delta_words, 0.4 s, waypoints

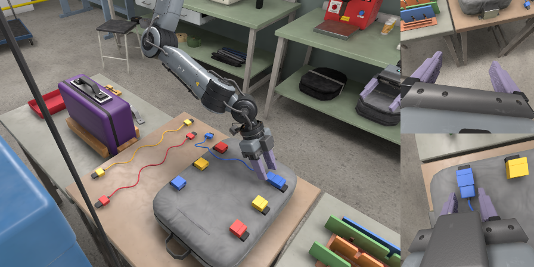R 200 622 531, 38 86 -34, -67 0 -74, 44. L 600 527 757, -63 66 -42, -45 13 89, 94. Base. Camera 747, 0 67 75, 100 0 0

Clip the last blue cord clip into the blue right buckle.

R left 59 up 32 away 97 tipnear 1 cw 24 open 6 L left 1
